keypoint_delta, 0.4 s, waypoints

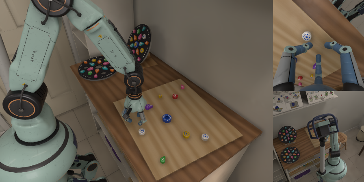R -33 661 560, -1 100 1, -60 -2 80, 39, tips 0 -27 146, 24 14 146, -24 14 147. Base. Camera 721, -3 66 75, 100 5 0

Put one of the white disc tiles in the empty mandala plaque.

R523514462502499496502501496t500500500i499500500m500500500 B500499500
